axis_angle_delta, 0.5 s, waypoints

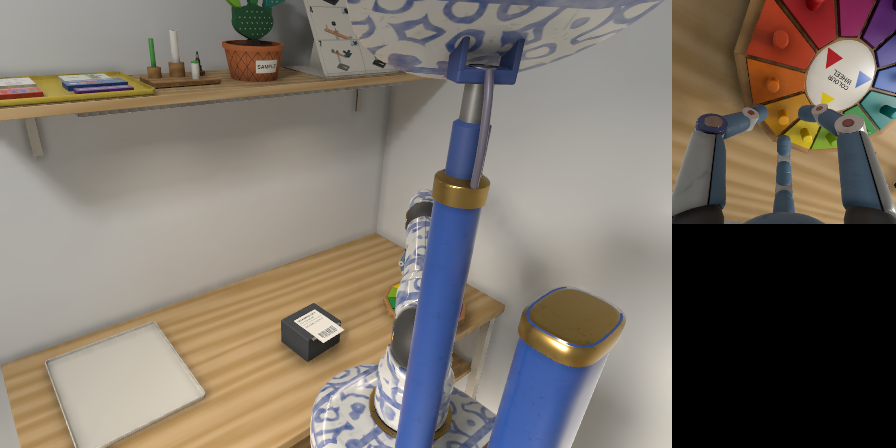R 449 -487 54, -9 3 -100, 3 100 3, 40, tips 0 -29 146, 24 14 147, -24 14 147. Base. Camera -319 553 856, 67 -59 -44, -64 -77 5

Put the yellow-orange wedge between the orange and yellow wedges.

position: -3.7 3.5 9.7; rotation: -0.22 -0.98 0.00 2.3; gripper: 10.7; thumb: 0.0 -3.5 0.0; index: 3.2 1.9 0.0; middle: -3.1 1.8 0.0
base: 0.0 0.0 0.0
